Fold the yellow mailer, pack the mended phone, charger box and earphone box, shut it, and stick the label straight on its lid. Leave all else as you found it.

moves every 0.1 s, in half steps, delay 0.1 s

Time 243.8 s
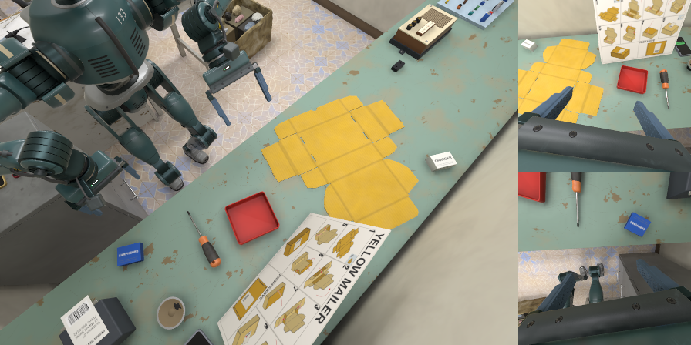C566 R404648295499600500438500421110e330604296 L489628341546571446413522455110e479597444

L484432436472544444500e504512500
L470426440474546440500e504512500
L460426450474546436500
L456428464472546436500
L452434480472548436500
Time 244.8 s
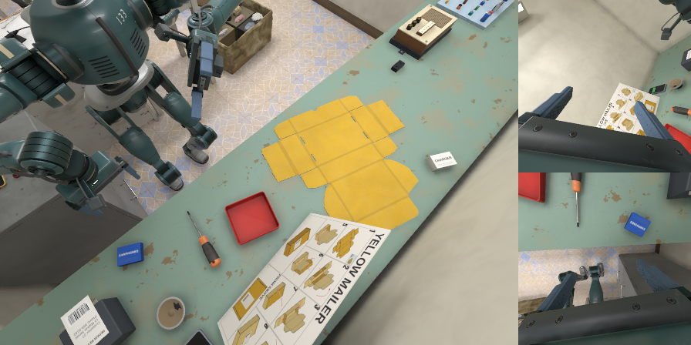C566 R404648295499600500438500421110e330604296 L465595327505491401470595490110e483606452

L414518548488542416500
L420538552492540416500
L428558556496538414500
L438576560500536414500e502516536
L454592562502534414500e502520536
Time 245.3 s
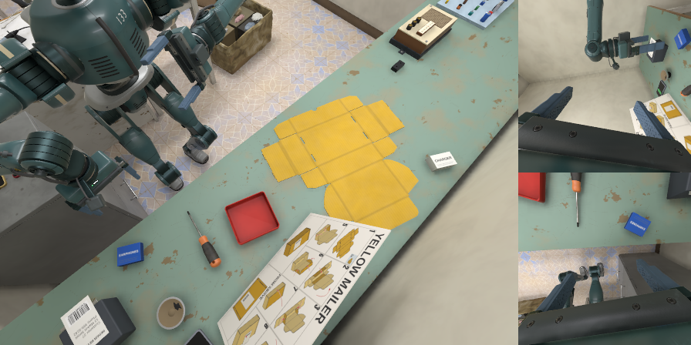C566 R404648295499600500438500421110e330604296 L443605341461498408541589481110e485611462

L476606560506530414500e500520532
L492610560510528416500e498516530
L510610560512524418500e498516532
L528608560514520420500e498516534
L544602560516518424500e496512532
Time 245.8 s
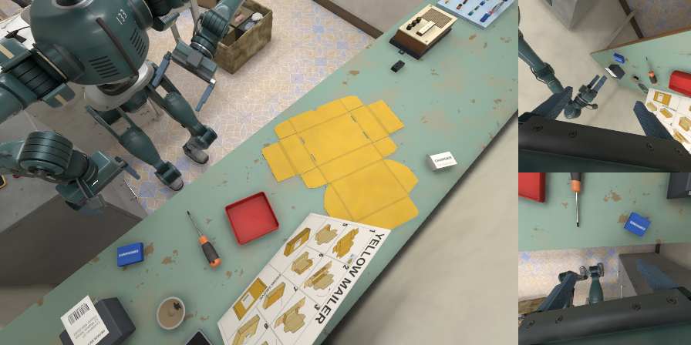C566 R404648295499600500438500421110e330604296 L440633357453541422587539468110e485616472

L556596560520516428500e496512532
L568584558520512430500e494510526
L574570556520508434500e494508526
L578558556522504438500e494508522
L578546554522502442500e494506518
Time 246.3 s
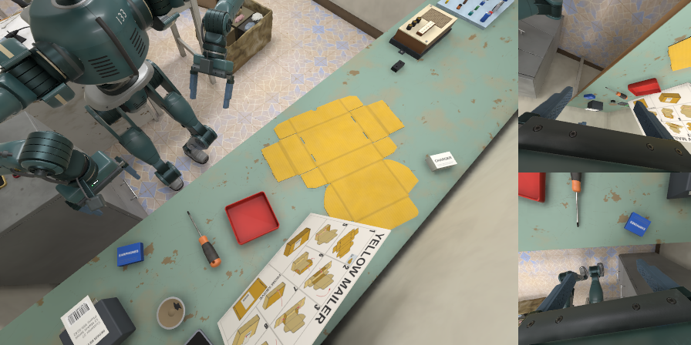C566 R404648295499600500438500421110e330604296 L457656373483576437590486459110e483619480

L578534552520502448500e494508522
L574526550520500452500e494506518
L568518548518498456500e494508516
L562510544518496462500
L554502540516496468500
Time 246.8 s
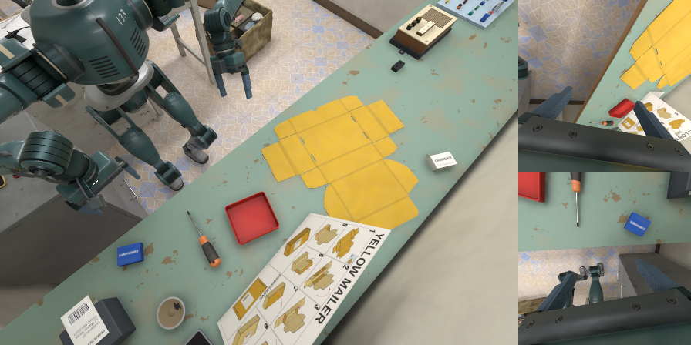C566 R404648295499600500438500421110e330604296 L477663387521585452576455453110e481622486

L546500536514496472500
L540498530510496476500e496508512
L532496524508496480500
L524496520508496484500
L516498514506496490500
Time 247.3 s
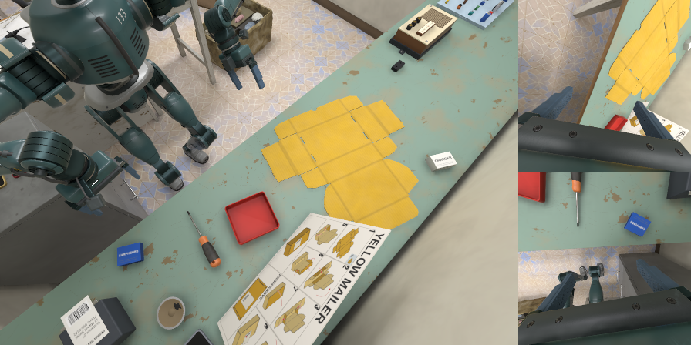C566 R404648295499600500438500421110e330604296 L488663396542583462566444450110e480622490

L508500508504498494500
hold
L500500500
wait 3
B501503499
B503506499
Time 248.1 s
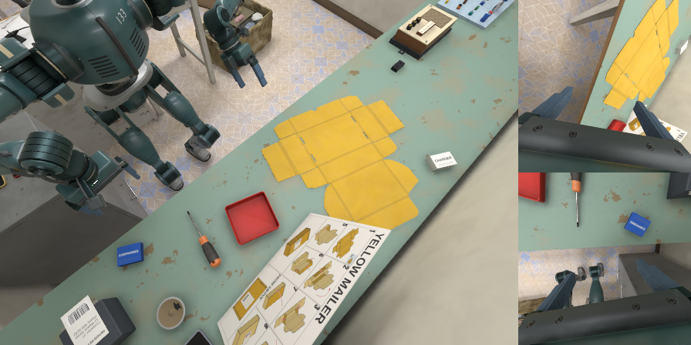C566 R404648295499600500438500421110e330604296 L489663397545582465564443449110e480622490

B504510498
L502500500 B505513497
B506516496
B508518496
B509521495
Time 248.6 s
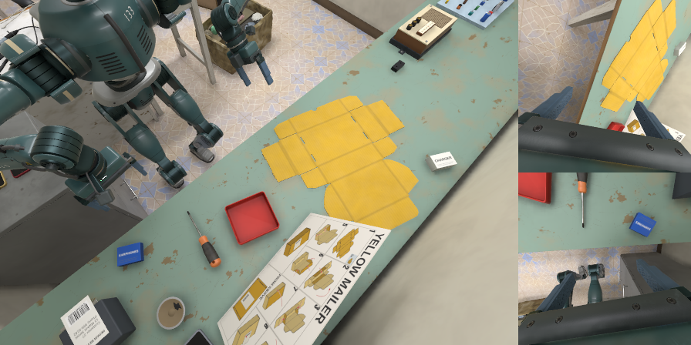C566 R409648298499600500437500422110e334604299 L495662400545582464564443449110e486622492

B510524494
B511527494
B512529494
B512531493
B513532492
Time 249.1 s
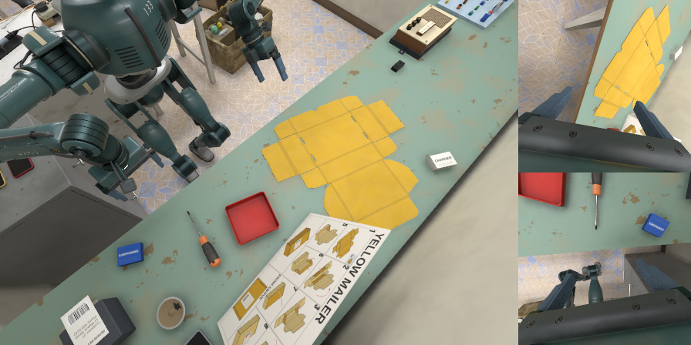C566 R420648305499600500436500423110e345604307 L508662404544582464563443447110e500622496

B514534492
B515536492
B516537491
B516538491
B516539491
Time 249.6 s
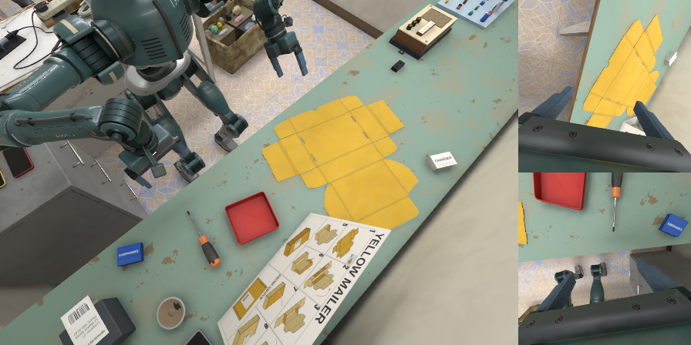C566 R434648313499600500433500425110e359604317 L525662409543582462561443445110e520622502

B516540491
B517540491
B517539491
B516539491
B516539491
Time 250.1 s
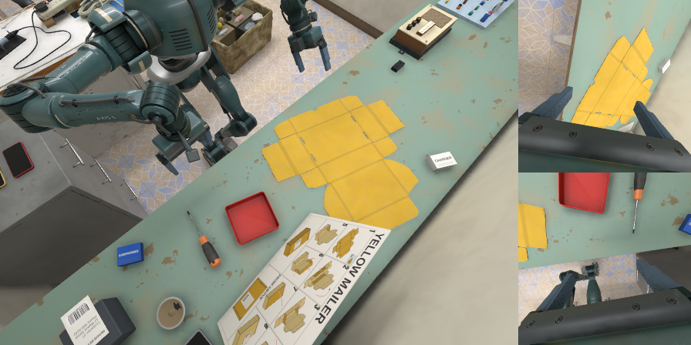C566 R451648322499600500431500428110e375604328 L545663415541582461559443443110e543622508

B516538491
B515537491
B514535492
B514534492
B513532493
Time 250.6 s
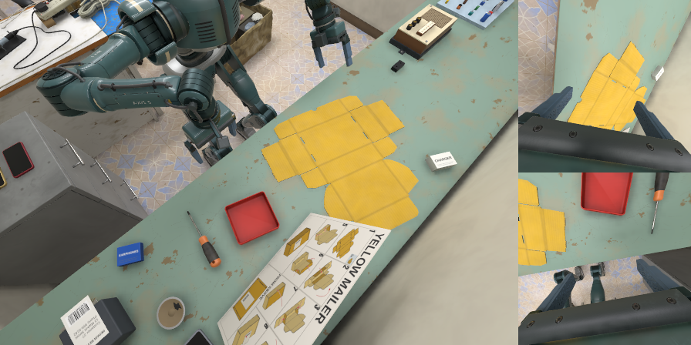C566 R466648330499600500429500430110e391604339 L564662420540582459557443441110e565622512

B513530493
B512528494
B510525494
B509523495
B508520495
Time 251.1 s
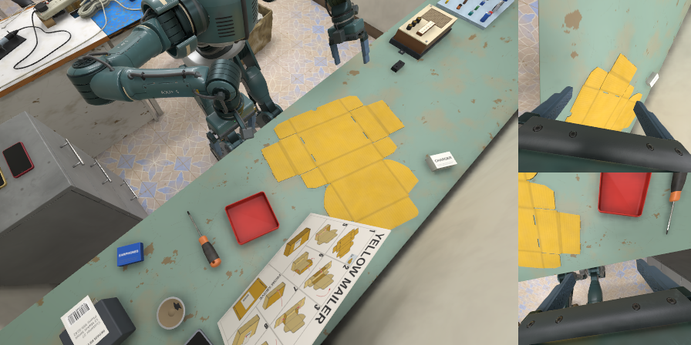C566 R478648335499600500427500432110e404604346 L578663423539582458556443440110e582622516

B507517496
B506514497
B505511497
B503508498
B502505499
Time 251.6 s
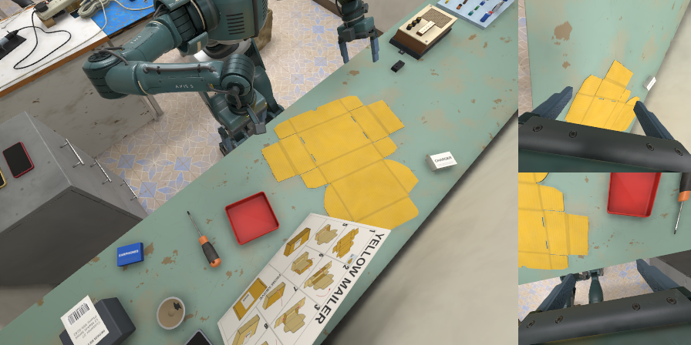C566 R485648338499600500426500433110e411604351 L586663424539582458555443439110e591622517

hold
hold
hold
hold
hold
R516516496494486502460 L512506476502504500460
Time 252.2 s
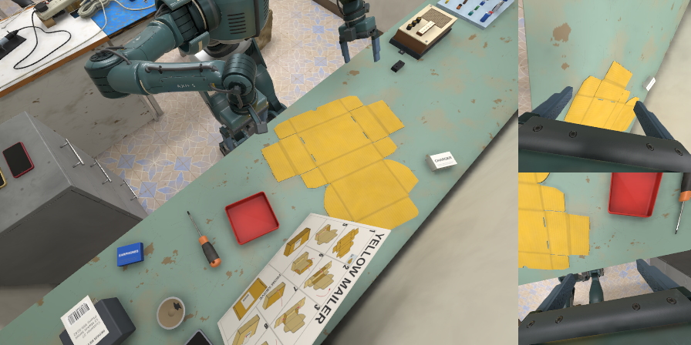C566 R485648338499600500426500433110e412604351 L586662424539582458555443439110e593622517

R530532494488472502460 L526514450502506502460
R538540492488466502460 L532518440502508502460
R538538492488468502500 L530516442502508502460
R538538492486468502500 L528514442504508502460
R538538492486466502460 L530516440504508502460
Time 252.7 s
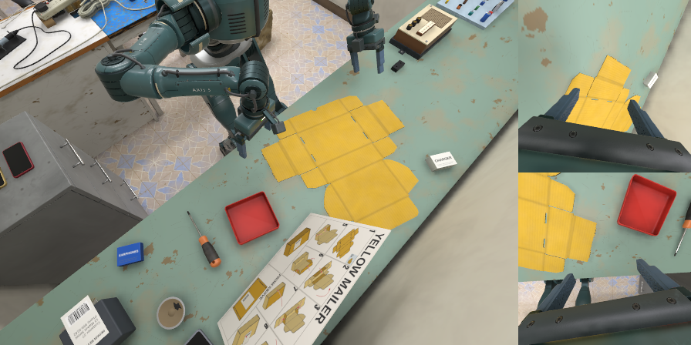C566 R492655337499600491443492419109e419605349 L592666413535583458552445435082e594623508

R538538492486466502460 L530516440502508502460
R538538492486468502460 L530516442502508502460
R538538492488468502460e532504496 L530516444502508502460
R538538492488468502460 L530516442502508502460
R538536492486466502460 L530514442502508502463
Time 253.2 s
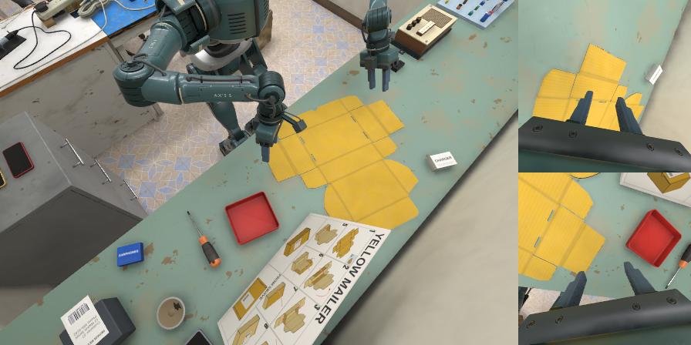C566 R503666334501598479471480407063e427607348 L601670397530586458549448430037e595625495

R538536490486466502460 L528516442502508502500
R536536486486468502460 L528516442502508500500
R532536482486468502463 L528518444502508500500
R528534474486468502500 L528520444502508502500
R524532470488466502500 L528526446502508502500
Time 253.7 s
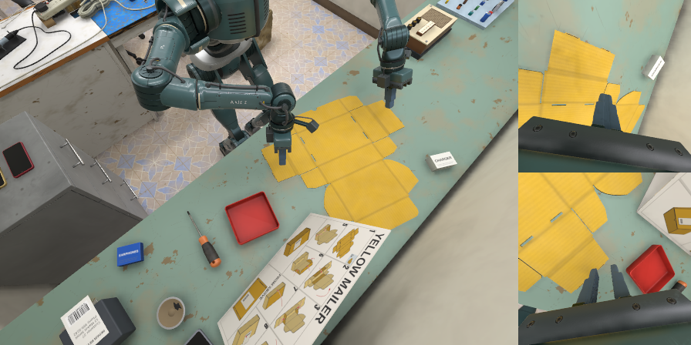C566 R512676331507594468501468405018e435610347 L608675382525587458544451425000e592627480

R520532464488466502500 L526532448502508502500
R518532462486468502500e506512498 L524538450502508502500
R518530460486468502500e506508500 L524538448502508502500
R518528464488470502500 L522536452502508500500
R510518476492480500500 L514522472
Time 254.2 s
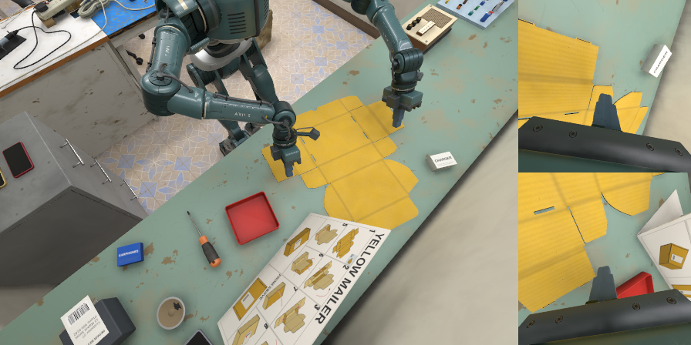C566 R518684322516590460530457415000e437614346 L615684368520589459539454420000e585632463

L506506492
R500498500
hold
R502504500 L502504500
R508522506 L510522506
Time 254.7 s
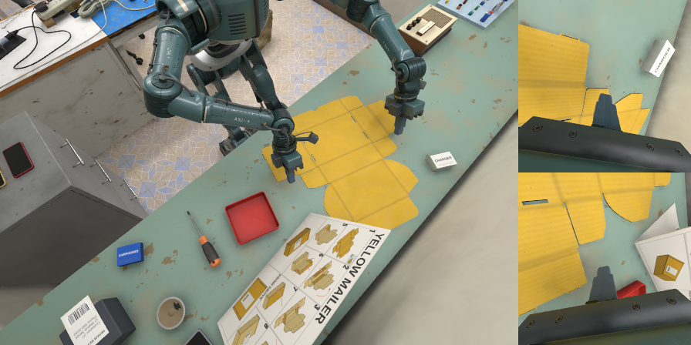C566 R519687319519589459538455419000e437615346 L617687364519589459537454419000e581634457

R514540510 L516540512502498502500
R514544510 L518546512
R508536506 L512536506500498500500
R504528504500498500500 L506528504
R502522502 L502522502
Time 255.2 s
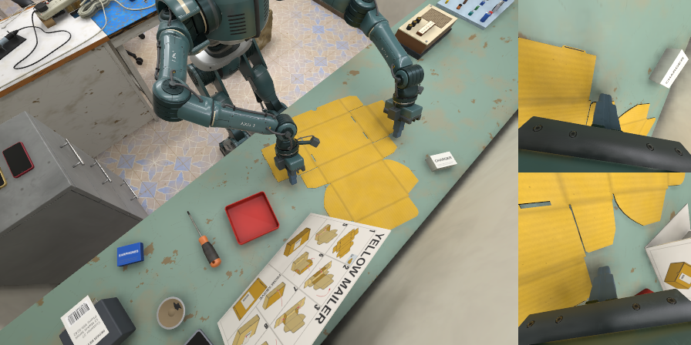C566 R522695320519589459537455419000e441620346 L620695366519589459539455419000e581638457

R500512500 L500512500
L500508500
hold
hold
R496508506502502502500 L498506506
R492504518 L494506518502502500500
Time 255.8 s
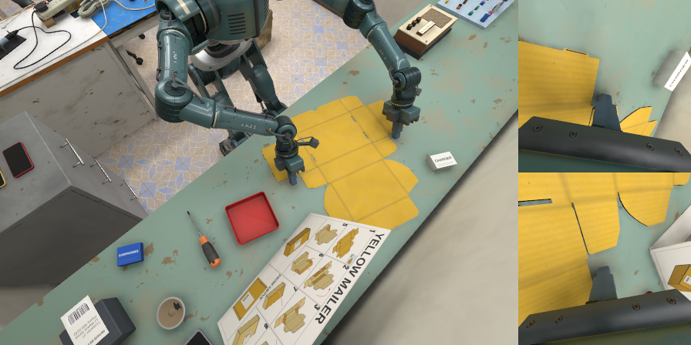C566 R522697321520589458538454420000e442621346 L621697366520589459538454420000e580639457

R484504530504500502500 L484504536504500502500
R478504534506496502500 L470504554506496504500
R476504530508492504500 L462504564508492506500
R476504528510488506500 L458506568510488506500
R476504528510488506500 L456506568510488506500
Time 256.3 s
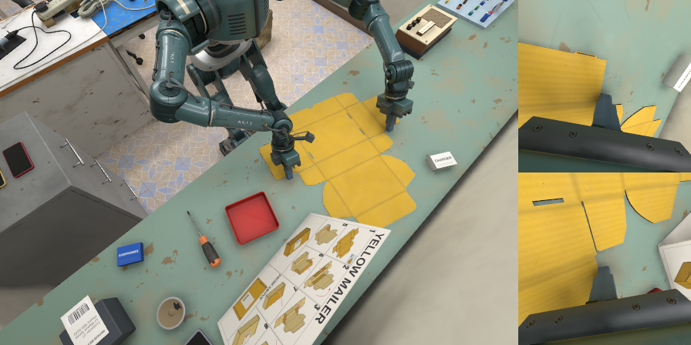C566 R519697327519590462541457419000e438620346 L615697376519590462541457419000e587638469

R476504530510488506500 L454504568512488506500
R478504530510488506500 L454504568512488506500
R478502530510488506500 L454502568510488506500
R478502530510490506500 L456500566510488506500
R478502530508490506500 L456498566510490508500
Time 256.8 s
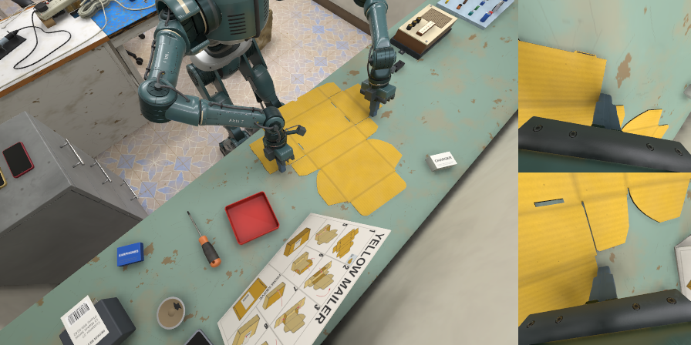C566 R513697334519594471551466421000e432620346 L603697394519594472552466422000e592636484

R480500530508488506500 L454498564508490508500
R480500532508488508500 L454498564508488506500
R482498530508490506500 L456500562508488506500
R484498526508490506500 L458502558508490506500
R486500522506490504500 L464504550506492506500
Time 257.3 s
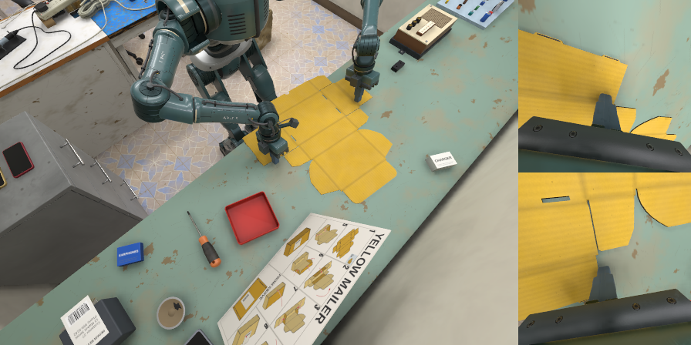C566 R507697342516597480561475425000e428619346 L591697411516597480562475426000e594635495

R490502518504492504500 L474506538506494504500
R494504514 L484506524504496504500
hold
L496506504
hold
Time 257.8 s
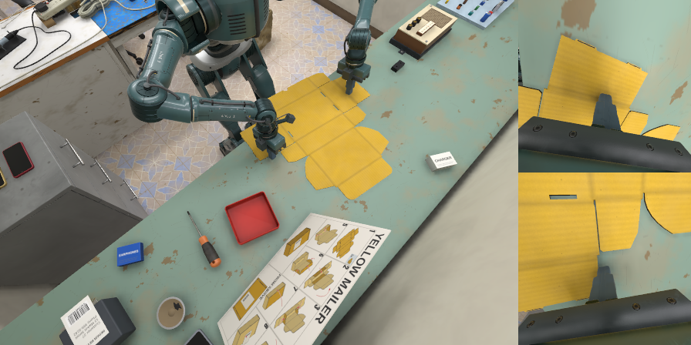C566 R505697347514598484566479427000e427619346 L585697419514598484566479428000e594635501

hold
L506490492
L516480482502504500500
L536482466500510500500
L552494456500516500500
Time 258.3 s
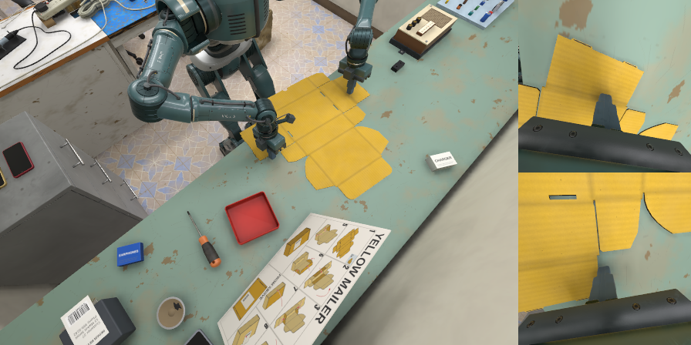C566 R505697347514598484566479427000e427619346 L586695418514598485566480427000e594634499

L560502452500518500500
L556504454498518500500
L538514468498512498500
L518522486500506498500
L504524496
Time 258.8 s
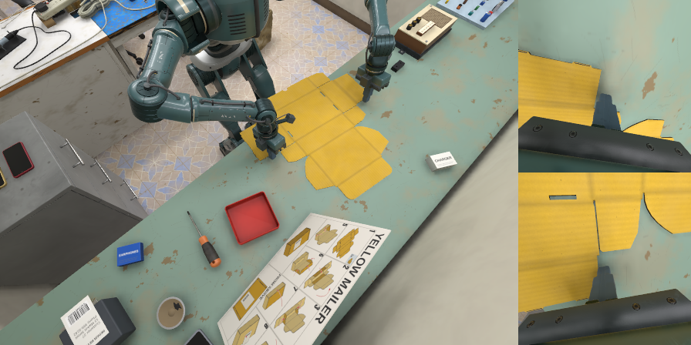C566 R505697347514598484566479427000e427619346 L600696407511598483555480419000e594635491

L500518500
L500514500
hold
hold
R500504500502506500500 L496512504
R498506498502518500500 L492506510
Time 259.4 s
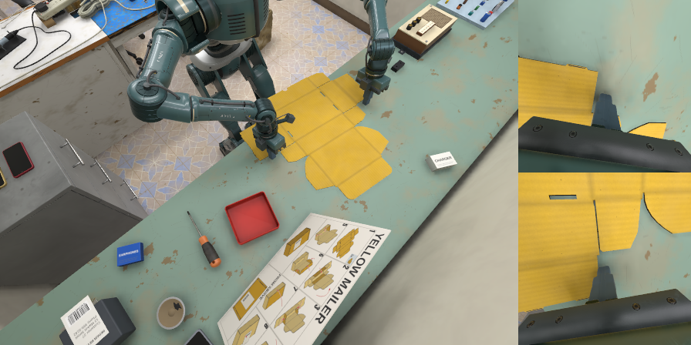C566 R505697347514598484565479427000e427619346 L600698407512598483554479418000e594636490

R498510500500522500500 L484504522500498502500
R500510502 L480504534500492502500
R502508504502500502500 L480506540500490502500
R506506508502492502500 L480506542502490500500
R508506510502490500500 L478506546502488502500
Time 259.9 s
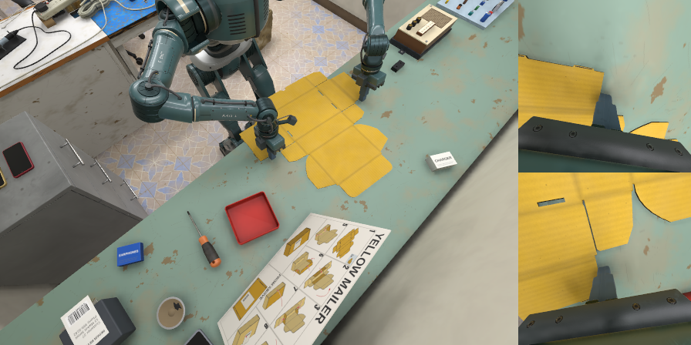C566 R505697346512598483558479421000e428620346 L597698412512598482557478421000e594636496

R510506512502488498500 L476506546502488502500
R510506510502488500500 L476506544502488502500
R508506510502488500500 L478506540504488502500
R508506510 L484506530504492502500
hold
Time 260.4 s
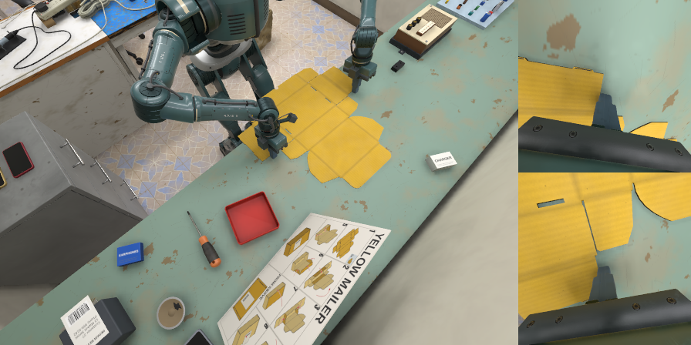C566 R506697347513598484565480427000e429620346 L591698423515598484565478427000e594635505

R504506506500498500500
hold
hold
R508486506504500498540 L502486500500500504500
R516470512506502494540 L506468494498500508500
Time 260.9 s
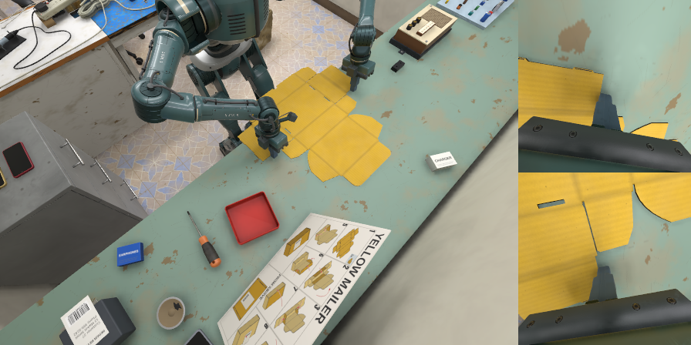C566 R506697348513598484566479428000e429620346 L590698424514598484566479428000e594635506

R524472532508510486540 L514464484490500516500
R530488558512516478540e500498500 L516476480486500524500
R536498570516520474540 L518484478482500530500
R538498574518520472540 L520484476480502532500
R536498574518520472540 L520484476480502532500
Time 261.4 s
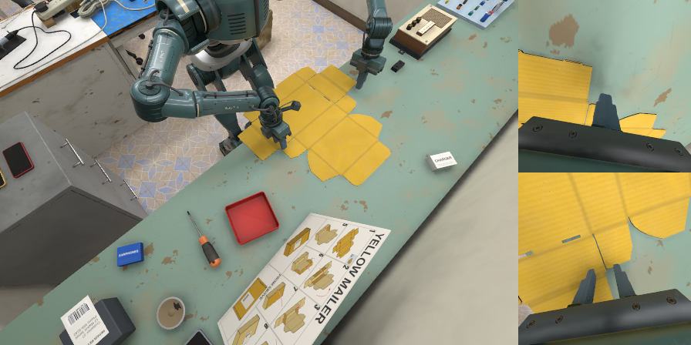C566 R513693359526596491555478420037e429619346 L594691420497597475569484429000e594634509

R536498574516520472540 L518482478480502532500
R536496572516520472540 L518482478480502532500
R536496572516520472532 L518482478480500530500
R536496572518520472500 L518484476480500530500
R536498572518518472500 L516486478480502532500
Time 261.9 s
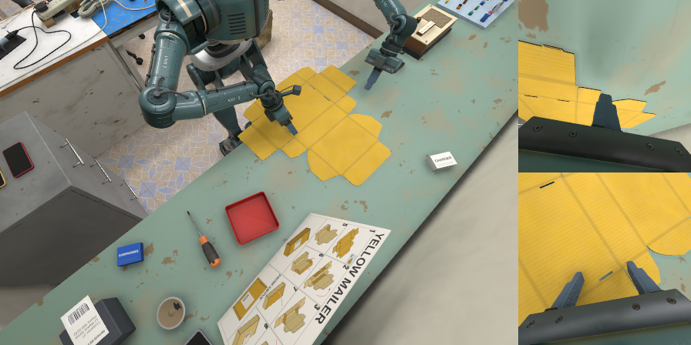C566 R523692379549587498533479408082e432626345 L599686414469586458572492431000e593637509

R536498570516520474500 L514492476480502532500
R536496570516520474500e536554508 L512496476480500530500
R536494570516520472500e540560514 L508504476480500530500
R534496570516520472500 L504508476480502532500
R534496570518520472500 L502514474480502532500
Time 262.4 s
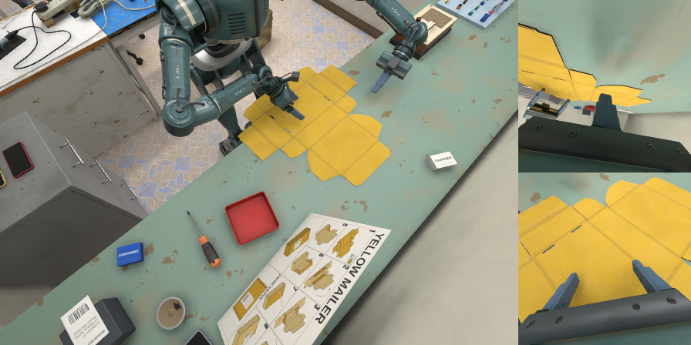C566 R533691398569573500512488401096e441640347 L602684408447564444572500431000e592644502

R532496566516518474500 L502518474480500532500
R526510556512514480500 L500522474482502532500
R518524542508508488500 L500522476482502530500
R510528524502504494500 L500518478484500524500
R504526508e504514508 L500514486488500520500
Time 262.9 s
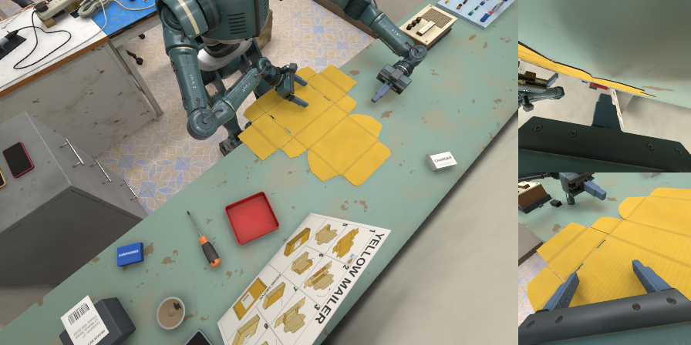C566 R540693414581558497496500400096e450660356 L602689401431534436570508429000e588654487

R500524500500500500500 L500508492
R498524498 L500504496498500504500
R496526498
hold
hold
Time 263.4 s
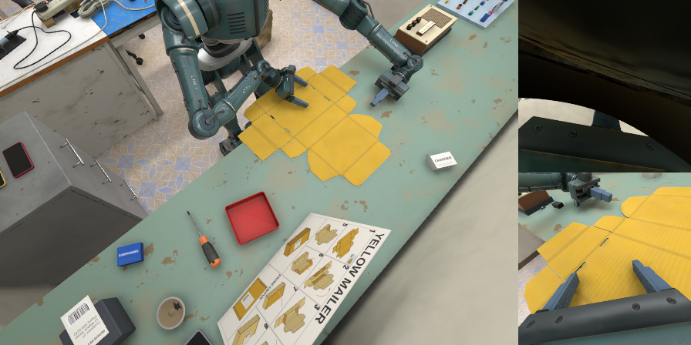C566 R541695416584555497496500400096e450662357 L602691399428524434569511428000e585656479

hold
hold
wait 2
R496526496492500502500
R496524496484502494500
R496524494480502490500
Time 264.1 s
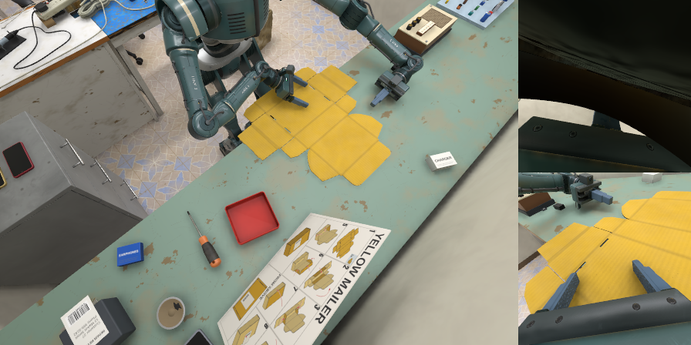C566 R541695416586551495496497400096e449663358 L602691399428524434569511428000e585656479

R498524494478502490500
R498522494476502490500 L502502498
R498522494476502492500e502516510 L500502496
R500522492478502492500e502512508 L490502488
R500522490480502494500e500512508 L476502476
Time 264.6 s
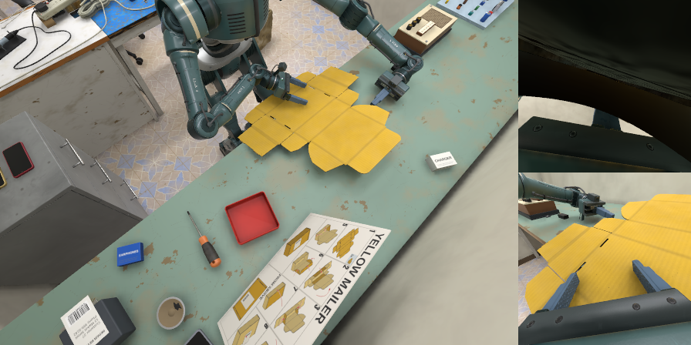C566 R540694417593534488494481402096e447669361 L602691398428524434569511428000e585656479

R500524490488504500500e500508506 L456500458
L442498444500500498500
L436500440
L440502442
R502526486502502514500 L460500460498500504500
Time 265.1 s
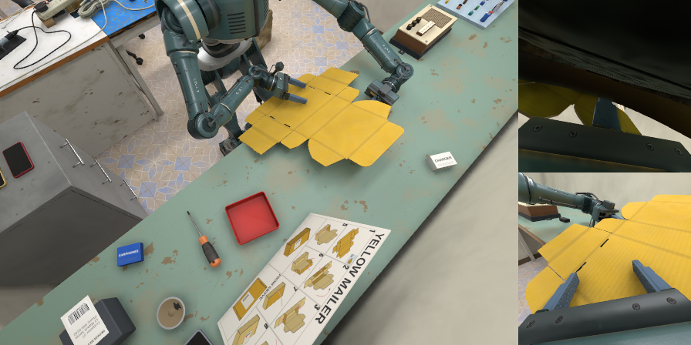C566 R540694417595528486493476403096e447671362 L588690386428525435569510428000e584659480

R504526486510502522500 L482498482496500506500
R504528486514504526500 L498496496494498506500
R502528488516502526500 L502494498494500506500
R500530490518502526500 L502492498494500508500
R500530490518502526500e510478488 L500488500494500508500
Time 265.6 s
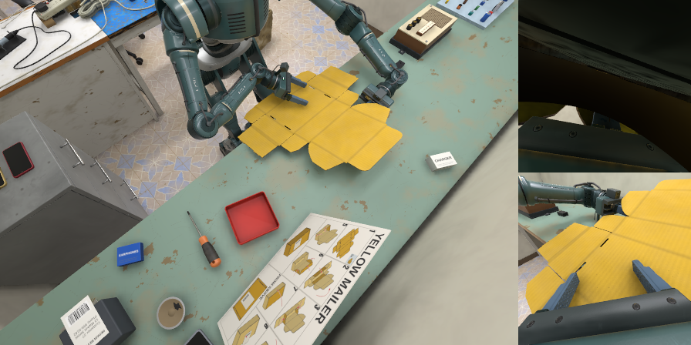C566 R541694416590542491496488401096e448668360 L584689382427518434569510428000e582661478

R498530494518502526500 L492470510490500512500e506502524
R498530494518502526500 L484448520488502516500
R498528496514500520500 L472440532492508518500
L464442540500516516500
L458450548508522512500
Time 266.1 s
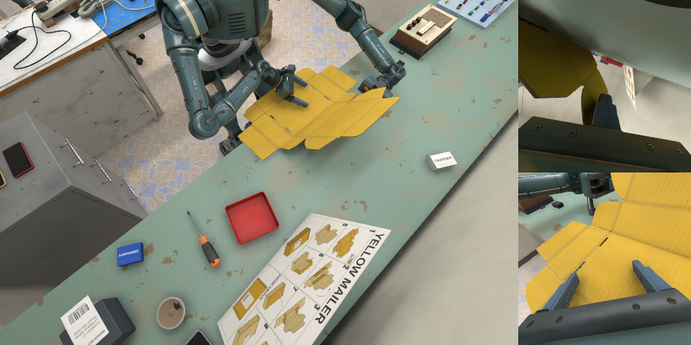C566 R541695416584554496496499400096e450663358 L579678387424504435565514425000e584662485

L454460552512524504500
R496526496504502508500 L452474552516524494500
L454486550520522486500
L458496546520520478500
L462504540520516474500
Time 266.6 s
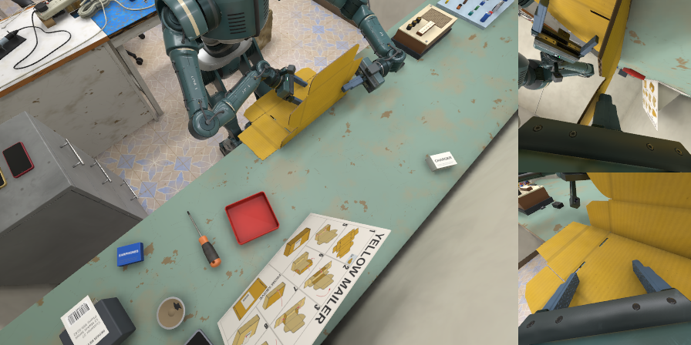C566 R541695416584554496496499400096e450663358 L567670401413515453549523416000e588657495

L470510534520512472500
L476514528518510470500
L480516524516508468500
L482518522516506466500
L484522520518504466500e510466506
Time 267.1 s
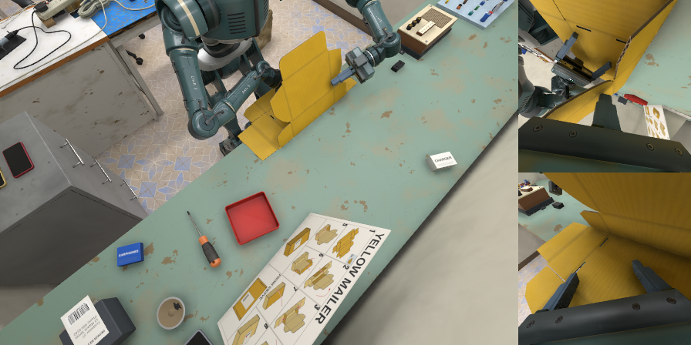C566 R541695416584554497496500400096e449663358 L559673409418547466548523416000e591648501

L484528518518502468500e508470504
L484530518516500468500e506476502
L486530516514500468500e504480498
L490526512512500474500e504482496
L494518508508500482500e502490496
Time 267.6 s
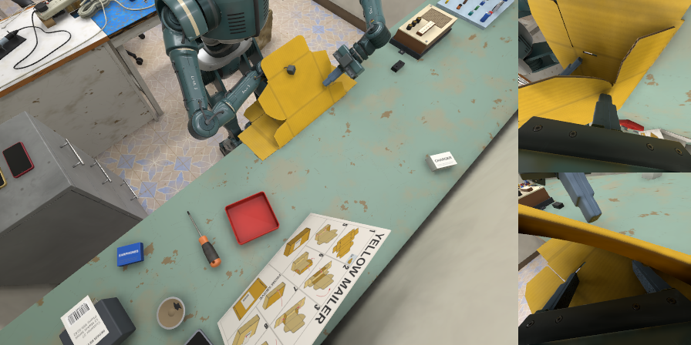C566 R541695416584554497496500400096e449663358 L555680414436573476554520418000e593641502

Le500500496
L500504500502500502500
L506492492496500516500
L514480486488502528500
L518472480484502534500
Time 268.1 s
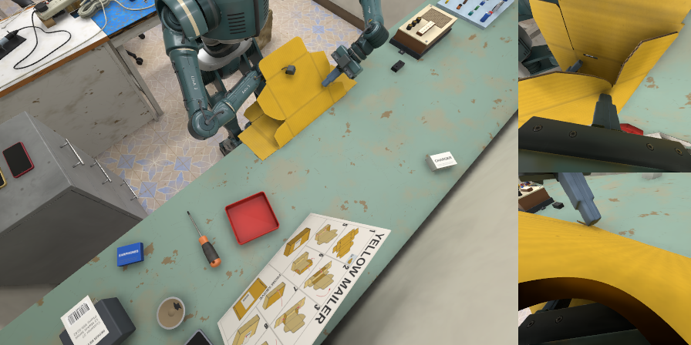C566 R541695416584554497496500400096e449663357 L555679414435572476554521418000e593640502

L518472480482500534500
L518476478482498534500
L520482478484496534500
L520486478484496534500
L520488478484496534500
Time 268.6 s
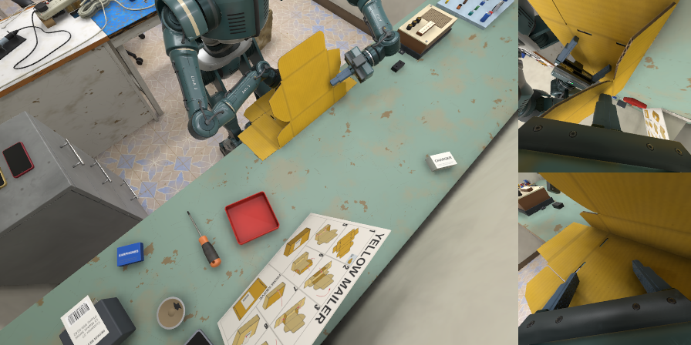C566 R541695416584554497496500400096e449663357 L560673408417544466548524416000e592647501

L522490476484494532500
L524492474484492530500
L526496472486490524500
L528498470486488518500
L530502468488486512500e494512484
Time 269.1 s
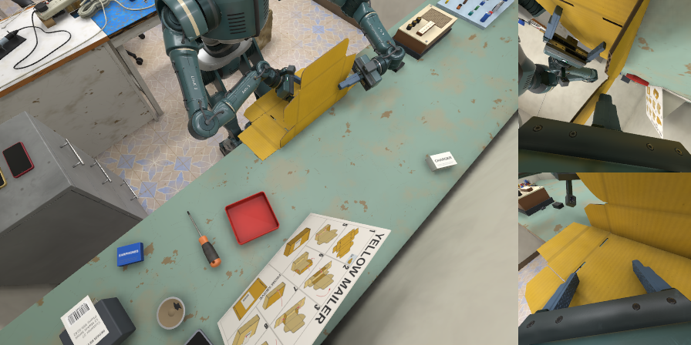C566 R541695416584554497496500400096e449663357 L566670402412515455547524415000e589655497

L528506470490486510500
L526508472490488506500
L524512474492490504500
L522514474494490502500
L522516476494490500500
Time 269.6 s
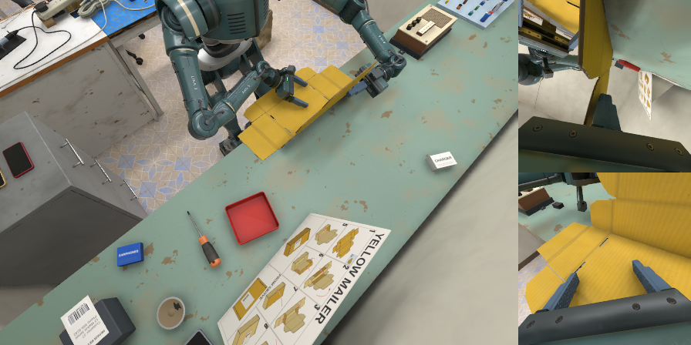C566 R541695416584554497496500400096e449663357 L573672394417505445555520419000e587659492

L522516476494490500500
L520514478494490500500
L514510486
hold
hold
